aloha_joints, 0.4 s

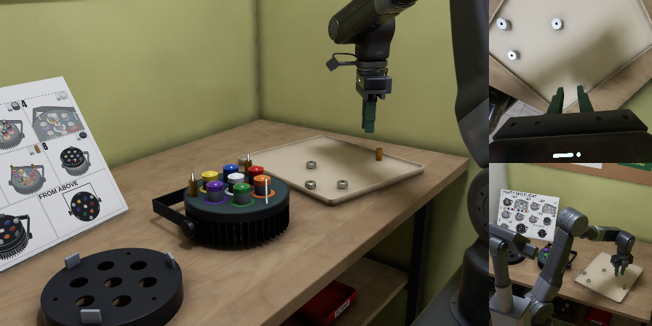R joints 30 33 80 0 67 -69, 465 -307 106, 0 1 -100, 62 -78 0, 26. Torso joints 401. Base. Camera -49 677 414, 64 -69 -34, -74 -67 -4
[0.522, 0.578, 1.402, 0.005, 1.163, -1.199, 0.23, 0.401, 0.000, 0.000, 0.000]

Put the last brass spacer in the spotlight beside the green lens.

[0.601, 0.657, 1.374, -0.003, 1.110, -1.380, 0.23, 0.401, 0.000, 0.000, 0.000]
